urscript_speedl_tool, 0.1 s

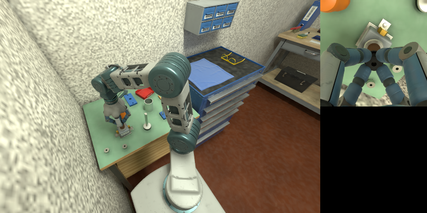R -217 574 409, 0 100 0, 32 0 -95, 18, tips 0 -18 157, 19 0 157, 0 20 157, -19 0 158. Base. Camera 1533, 0 74 67, 100 0 0

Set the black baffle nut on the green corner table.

speedl(in_tool([0.006, -0.006, -0.012, -0.02, 0.07, -1.19]), a=5)
rq_move(250)
set_thumb([0.000, 0.000, 0.000])
set_index([0.000, 0.000, 0.000])
set_middle([0.000, 0.000, 0.000])
set_ring([0.000, 0.000, 0.000])
set_base([0.000, 0.000, 0.00])
